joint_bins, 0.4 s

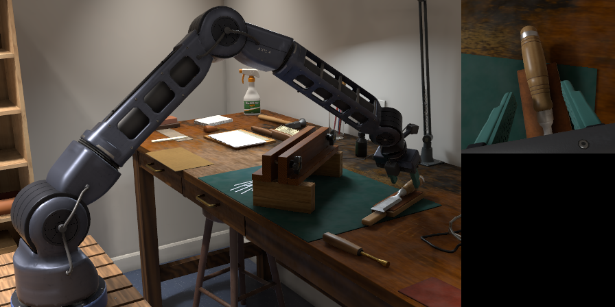R joints -5 46 -17 82 -123 -31 -68, 1100 -126 64, 55 20 -81, 34 -94 0, 56. Camera -81 -1277 597, 46 85 -27, 87 -49 -3

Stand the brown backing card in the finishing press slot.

106 104 114 143 113 131 138 130
